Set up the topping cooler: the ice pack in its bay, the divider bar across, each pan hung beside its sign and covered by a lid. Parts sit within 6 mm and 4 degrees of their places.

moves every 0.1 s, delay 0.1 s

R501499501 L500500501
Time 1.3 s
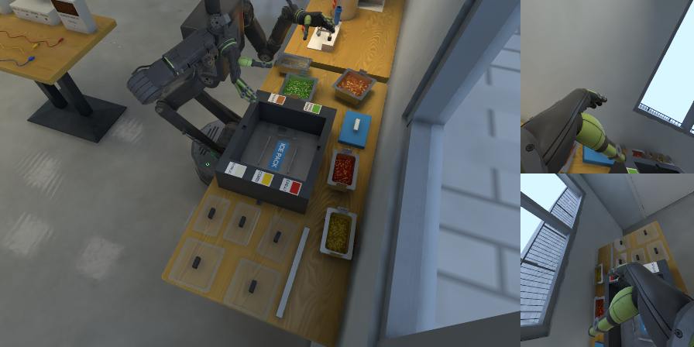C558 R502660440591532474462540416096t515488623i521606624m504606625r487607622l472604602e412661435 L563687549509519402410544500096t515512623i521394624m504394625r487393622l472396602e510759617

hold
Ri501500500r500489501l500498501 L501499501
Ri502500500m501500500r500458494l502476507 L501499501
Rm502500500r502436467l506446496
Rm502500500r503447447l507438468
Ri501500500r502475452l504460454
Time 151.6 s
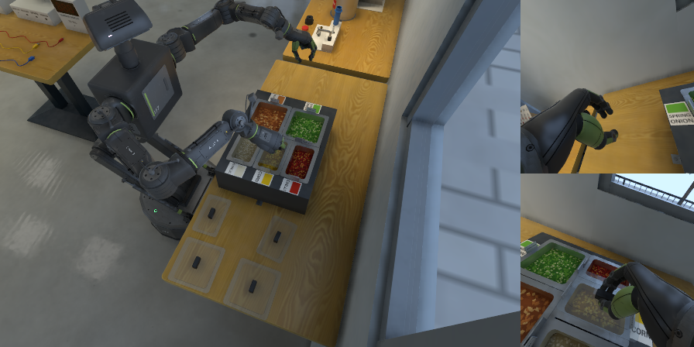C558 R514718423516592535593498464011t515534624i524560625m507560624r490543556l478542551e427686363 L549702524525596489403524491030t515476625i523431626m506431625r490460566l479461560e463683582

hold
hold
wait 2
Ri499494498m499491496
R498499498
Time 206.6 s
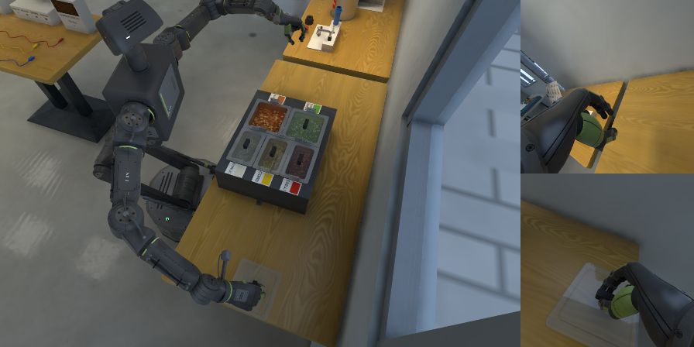C558 R496759305516592535593498463011t515534624i523560625m506560625r490540561l479540555e406696337 L542701556528596495409525468024t515473624i524433625m506433625r490459566l479461560e446684593

R499478500r500501497l500501498
R500472500l500501498
R500471501
R499479501r500501498l500501498
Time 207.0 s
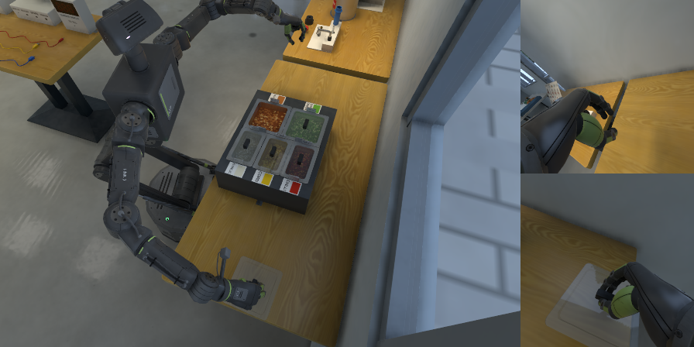C558 R496752305516592535593498463011t515534624i523560625m506560625r490541558l478541553e404694336 L542701556528596495409525468024t515473624i524433625m506433625r490459566l479461560e446684593

R499489501
R500496501
Rt501516495r499501499
hold
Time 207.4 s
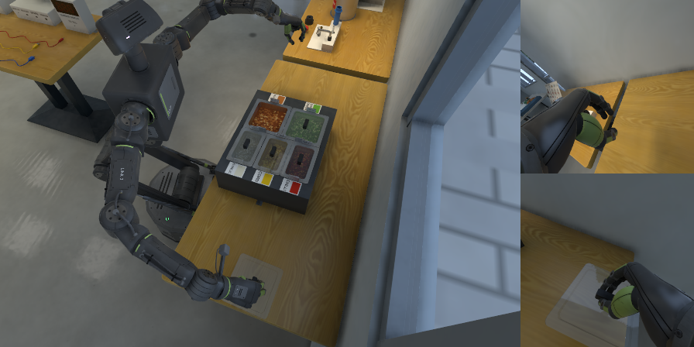C558 R496747305516592535593498463011t515534624i523560625m506560625r490542556l478542551e403692336 L542701556528596495409525468024t515473624i524433625m506433625r490459566l479461560e446684593

hold
R499483501
R500468502
R501456508
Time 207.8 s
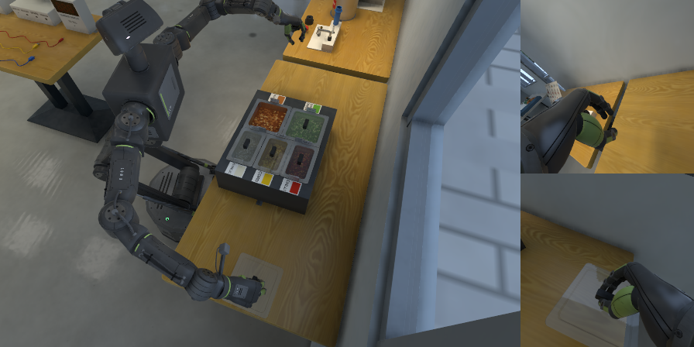C558 R496743305517592536593498463011t515534624i523560625m506560625r489543556l478542551e403692336 L542701556527596495409525468024t515473624i524433625m506433625r490459566l479461560e446684593

R501454517
R502462531
R504474545
R505485552
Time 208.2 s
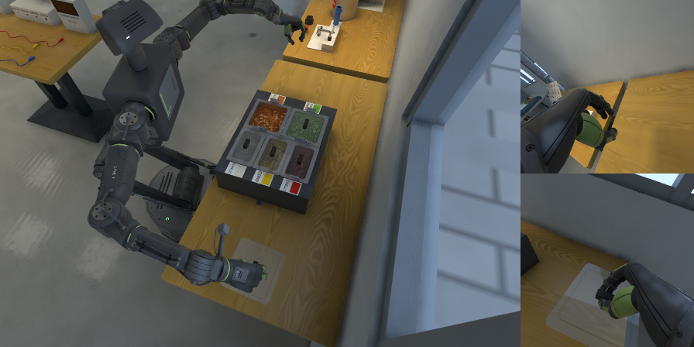C558 R497727315516592535593498463011t515534624i523560625m506560625r489543556l478542551e398689335 L542701556528596495409525468024t515473624i524433625m506433625r490459566l479461560e446684593

R504490554
R504492554500500500500
R505491555
R505491555500499500500
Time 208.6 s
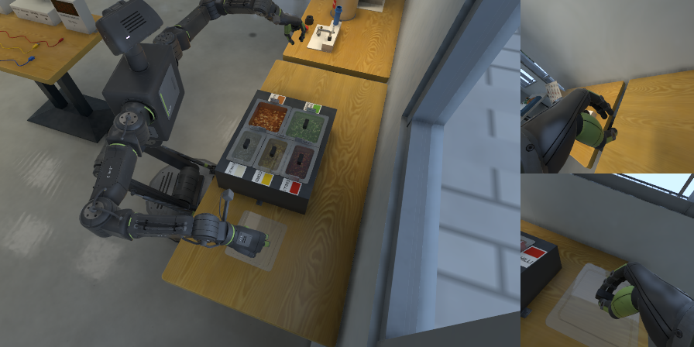C558 R499723338516592535593498463011t515534624i523560625m506560625r489543556l478542551e393688335 L542701556528596495409525468024t515473624i524433625m506433625r490459566l479461560e446684593

R505492555
R505492554
R505491554e516499500
R505491554e520497501 Le499498499
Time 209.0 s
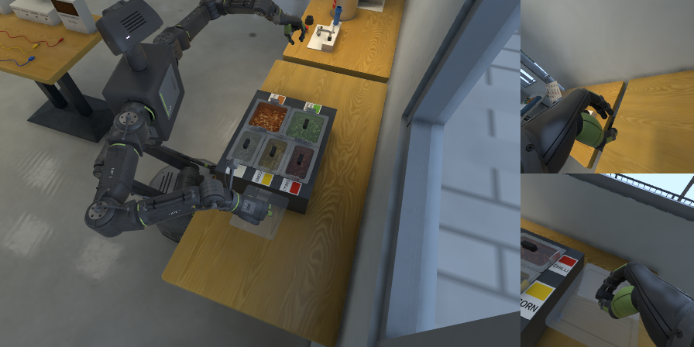C558 R501720362515592535593498464011t515534624i523560625m506560625r489543556l478542551e397688335 L542701556528596495409525468024t515473624i524433625m506433625r490459566l479461560e446684593

R505491554500500499500e525497502
R505492554e529499505
R504491555500499500500e534498506
R504491554e537497508
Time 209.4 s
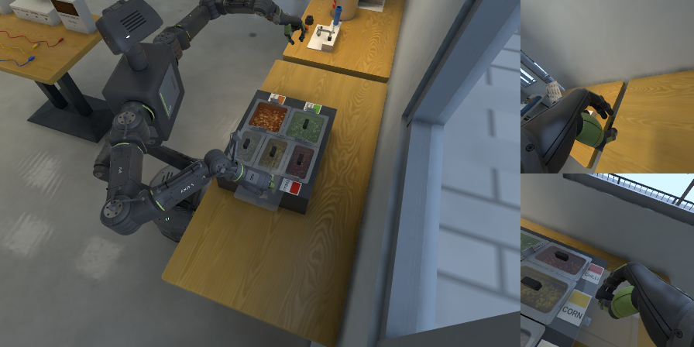C558 R504717385516592535594498465011t515534624i523560625m506560625r489543556l478542551e407687336 L542701556528596495409525468024t515473624i524433625m506433625r490459566l479461560e446683593

R505491554e541497511
R505492555e544496515
R504492554e545495519
R503491554e545492523
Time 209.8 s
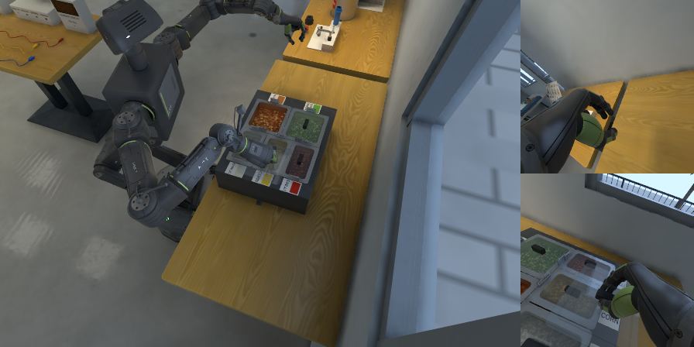C558 R506714409515592535594498466011t515534624i523560625m506560625r489543556l478542551e425686341 L542702556527596495409525468024t515473624i524433625m506433625r490459566l479461560e446683593

R504491554500499499500
R504492554
R504492554
R504491554
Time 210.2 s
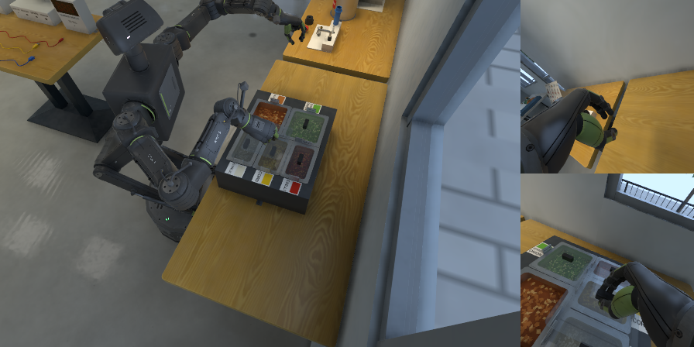C558 R508711432515592535594498466011t515534624i523560625m506560625r489543556l478542551e444683352 L542701556528596495409525468024t515473624i524433625m506433625r490459566l479461560e446684593

R504491554e537488542
R504492553e533487545
R504493552e529489547
R503500551500499499500
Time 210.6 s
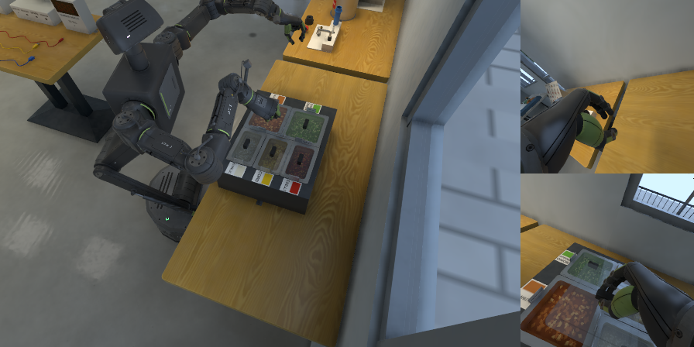C558 R510708455514593535594498466011t515534624i523560625m506560625r489543556l478542551e460678371 L542701556528596495409525468024t515473624i524433625m506433625r490459566l479461560e446683593

R502509546
R501520531
R500527515500500500500
R499520504
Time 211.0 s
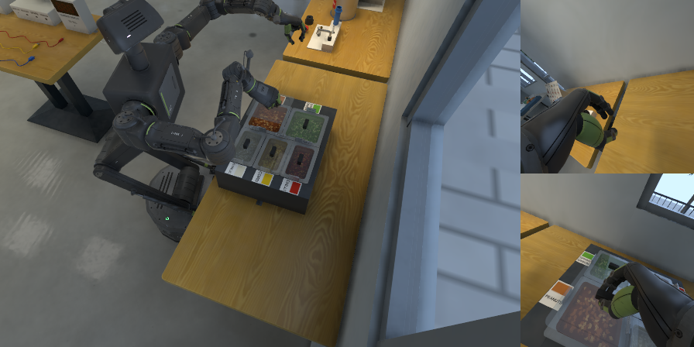C558 R512714473514593535594498467011t515534624i523560625m506560625r489543556l478542551e469679388 L542702556528596495409525468024t515473624i524433625m506433625r490459566l479461560e446683593

R499508500
R499501499
hold
hold
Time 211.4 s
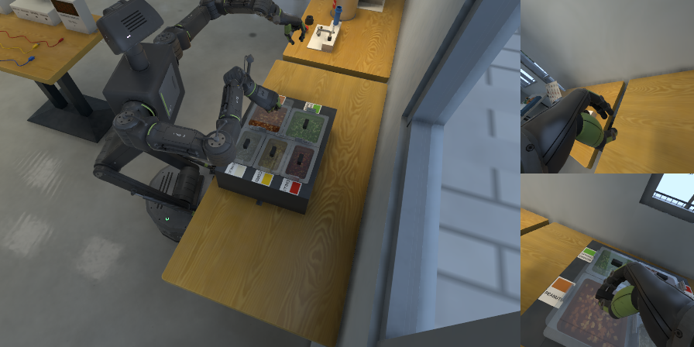C558 R512718473514593535594498467011t515534624i523560625m506560625r489543556l478542551e470682389 L542701556528596495409525468024t515473624i524433625m506433625r490459566l479461560e446683593

Rt500515495
hold
hold
R498499498
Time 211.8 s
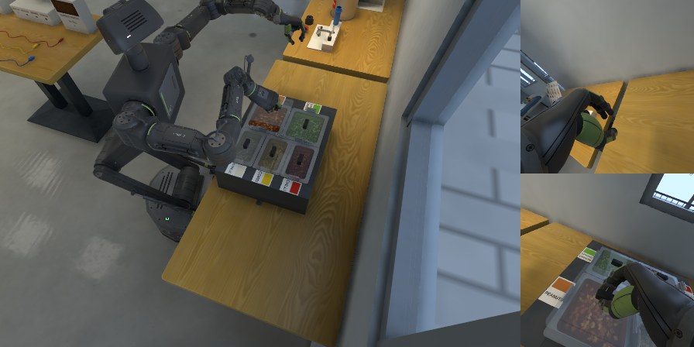C558 R512718473514593535594498467011t515534624i523560625m506560625r489543556l478542551e470682389 L542702556528596495409525468024t515473624i524433625m506433625r490459566l479461560e446683593

R498499497
hold
hold
hold
R494505500501500500500e500501500
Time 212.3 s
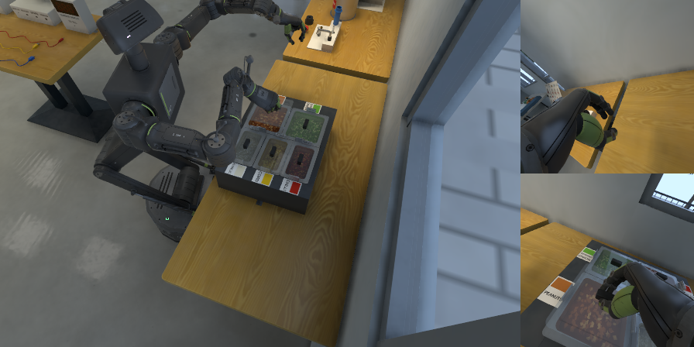C558 R512718473514593535594498467011t514534624i523560625m506560625r489543556l478542551e470682388 L542702556528596495409525468024t515473624i524433625m506433625r490459566l479461560e446683593

R490511500502500500500e499504497
R492515500
R497514499
R499508499501500499500
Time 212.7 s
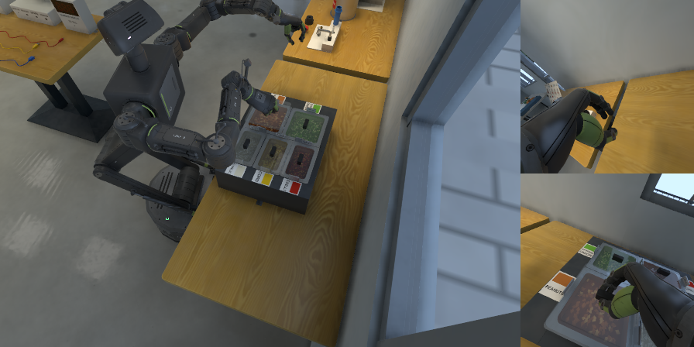C558 R509722473514592536594499467011t514534624i523560625m506560625r489543556l478542551e470684388 L542702556527596495408525468024t515473624i524433625m506433625r490459566l479461560e446684593

R499503499
hold
hold
R499499499
R499499499
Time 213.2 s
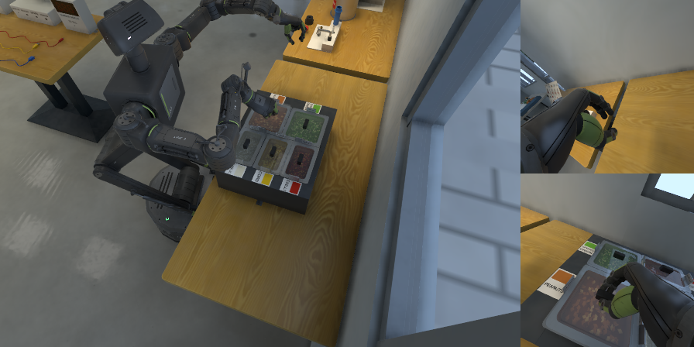C558 R509726473515592537594498467011t514534624i523560625m506560625r489543556l478542551e470686387 L542702556528596495409525468024t515473624i524433625m506433625r490459566l479461560e446684593

hold
R499499500500501501500
R499500501
R499505500500501500500
R499509499
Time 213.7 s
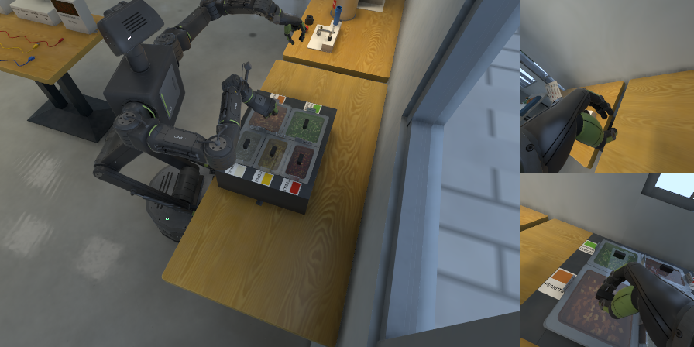C558 R509726473514592537594499466011t514534624i523560625m506560625r489543556l478542551e470686388 L542702556528596495409525468024t515473624i524433625m506433625r490459566l479461560e446684593

R499507499
R499503499
hold
hold
Rt501511496i500495498m499493497
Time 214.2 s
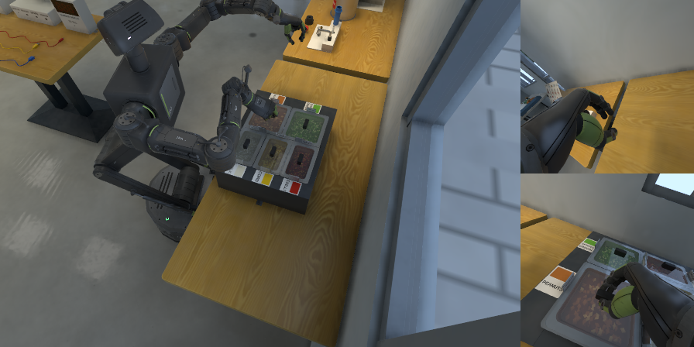C558 R509729473515592537594499466011t515534624i524560625m506560625r489543556l478542551e470688388 L542702556528596495409525468024t515473624i524433625m506433625r490459566l479461560e446684593

Rt500504499i500498499m500498499
Rt500499500i500501500m500501500
Rt500497500i499503500m500503500
Rt500495500i500505500m500505500
Rt500494500i500507500m500507500r500500503l500498503
Ri500504500m500507500r500499504l500499503
Rr500498507l501498506
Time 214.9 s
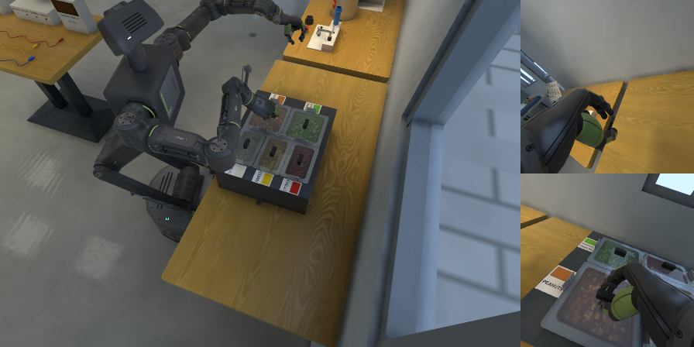C558 R509729473514592536594499466021t514529624i523565625m506564625r489543556l478542551e470688388 L542702556528596495409525468024t515473624i524433625m506433625r490459566l479461560e446684593

R499498499m500504501r500499504l501499503
R499492499r500501504
R499484499t501500500m500501501r500500502l500500502
R499476499m500498500r500500502
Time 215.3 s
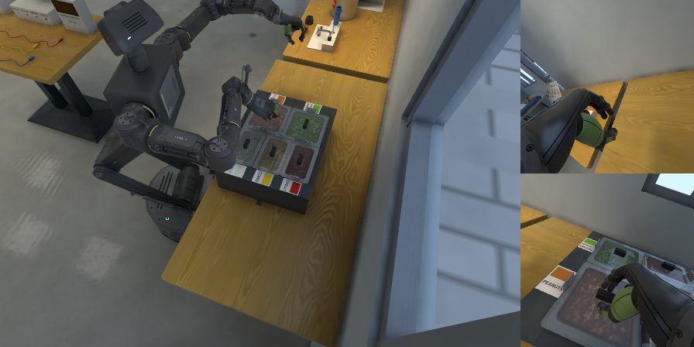C558 R509728473514592537594499466027t514526624i523567625m506570625r490541563l478540556e470688388 L542702556527596495409525468024t515473624i524433625m506433625r490459566l479461560e446684593

R499473500
R499482500m500498499r500500501l500500502
Rm500499500r500499501
Rm500499500l501500501
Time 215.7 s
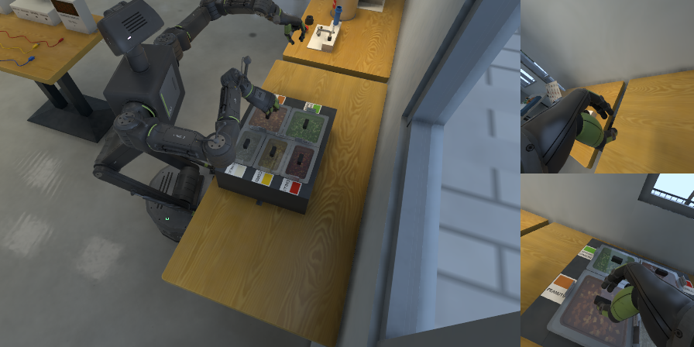C558 R509719473515592536594499466026t515526624i523567625m506568625r490541565l478540558e470683389 L542701556528596495409525468024t515473624i524433625m506433625r490459566l479461560e446684593

Rr500499501l501499501
hold
hold
R500497484499501500500t500488500i500512500m500512500e495495488
R502494468497502500500e490492476
